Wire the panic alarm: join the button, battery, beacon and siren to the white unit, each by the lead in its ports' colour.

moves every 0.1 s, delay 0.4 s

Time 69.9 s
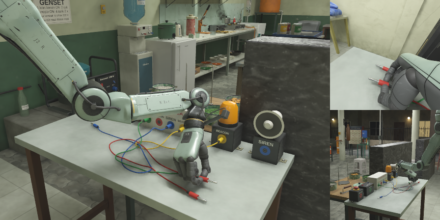C520 R526623438531593481442503419000t523541627i525567629m508552585r487548576e446561443

R472495543497476502500t504527483i506476483m500500496r500501497
R473495543497477503500m500501497r500501497
R473496544498477503500
R473497543498477504500
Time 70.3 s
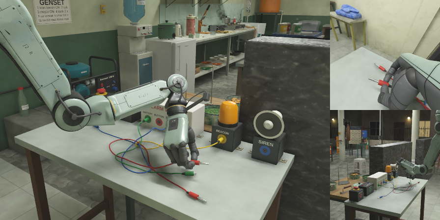C520 R519615448538592492465506406000t523541628i525566630m508553580r487549572e432568440

R473497543498477504500r500502499
R473498543499477503500
R473499543500476503500
R473500543500475502500
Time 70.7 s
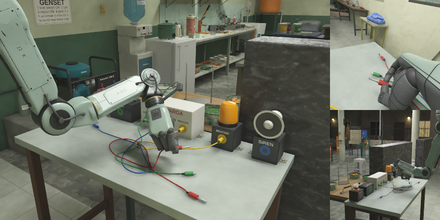C520 R506613468536593501501501400000t523542628i525567630m508554576r487550568e420572441

R473500543500474502500
R473501542500474502500
R474501543500475501500
R479504540501478501500
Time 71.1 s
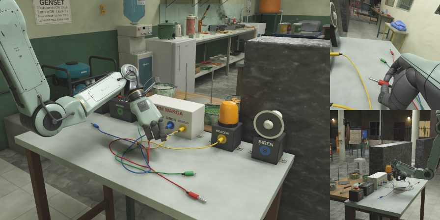C520 R493612488529595511536499407000t523542628i525567630m508554576r487552568e412573440

R486508534501482501500
R495511526501489501500
R503514518501495500500
R507512512
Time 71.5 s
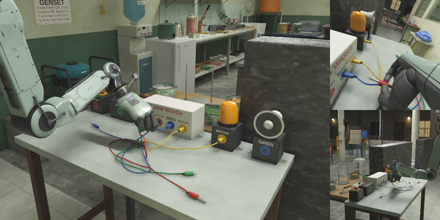C520 R481613507522596519569499427000t523542628i525567630m508554576r487552568e407574439

R506506508
R505502506
R504501506t503523486i505479486m500501499r500500499
R503500505t503520489i504482489m500501497r499501498
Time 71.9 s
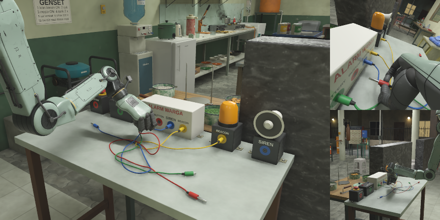C520 R479618517518596522579499438000t523542628i525567630m508554576r487552568e407574442

R502500502t502516492i503486492r499501497
Rt501512494i502489494r500500499
Rm500500501
hold
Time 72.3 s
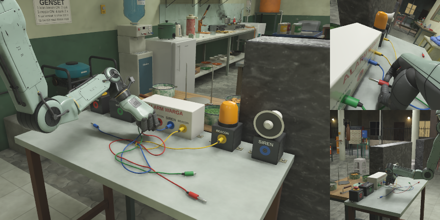C520 R481619520518596523578500438000t523542628i525567630m508554575r487552567e408573445

R501500502t502513493r500500501
R503500505501500499500
R505500507
R505500507
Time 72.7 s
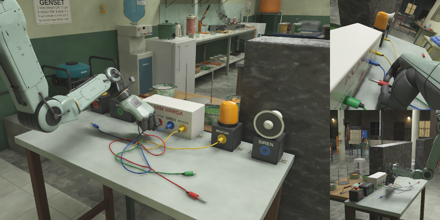C520 R482619520518596523578500438000t522541628i525567630m508555574r486552565e409573445

R505499506501500500500t502514494i503487493m500500501r500499501
R504499506
R503500506
R504500506
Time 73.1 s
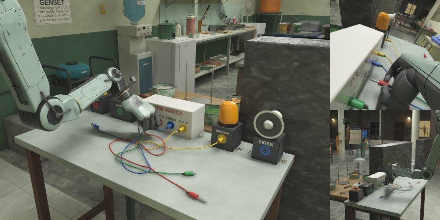C520 R483619523519595524578500438000t522541628i525567630m508555575r486552566e409572446

R503500504
hold
hold
R497500496
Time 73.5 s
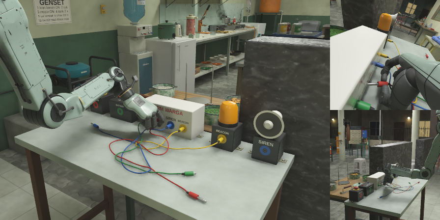C520 R485619526519595525579500438000t521541629i533564630m508555575r486551567e411571449

R494500491
R493500490
R494499491
R496500494
